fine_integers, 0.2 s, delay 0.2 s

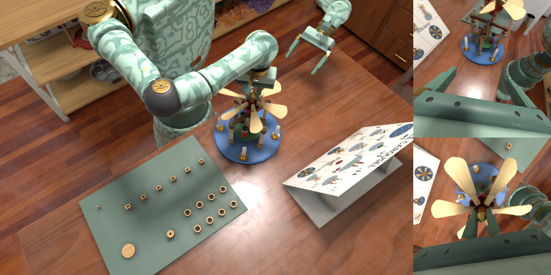R 432 -26 1016, -1 1 -100, -87 -50 1, 20. L 455 255 945, -6 -77 -63, -100 9 0, 110. Base. Camera 716 -517 1765, -35 33 -88, 75 66 -5
43206,-2589,101595,27188,-15707,-204,1971,45458,25484,94456,16079,-17552,7679,11000,0,0,0

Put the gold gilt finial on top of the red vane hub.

43131,-2102,101052,26732,-15455,271,0,45444,25510,94457,16076,-17550,7684,11000,1,0,0
